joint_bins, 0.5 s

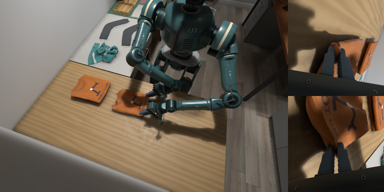R joints 80 -12 -123 90 -110 111 -90, 365 -42 819, 38 -70 -61, 13 -61 78, 8. L joints 59 34 -90 95 -120 24 85, 502 -8 817, 37 -69 -62, 15 -61 78, 8. Torso joints 388. Base. Camera 813 182 1673, -43 -25 -87, -51 86 1

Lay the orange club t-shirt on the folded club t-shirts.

128 127 128 128 128 128 128 13 128 129 128 130 128 129 128 12 128 128 128 128
